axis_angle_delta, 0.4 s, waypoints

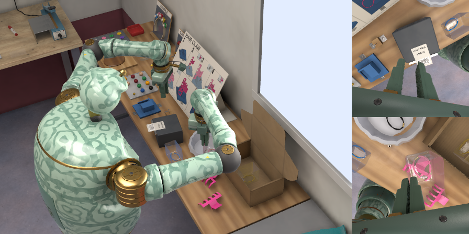R 477 -19 168, -1 0 -100, 67 -74 0, 2. L 472 274 231, 0 0 -100, -79 -61 0, 20. Base. Camera -261 -1221 1479, 35 68 -64, 85 -51 -8

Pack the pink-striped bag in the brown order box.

right position: 9.6 -3.4 0.0; rotation: 0.01 -0.01 -1.00 36.2; gripper: 0.4
left position: 0.0 0.0 0.0
base: 0.0 0.0 0.0
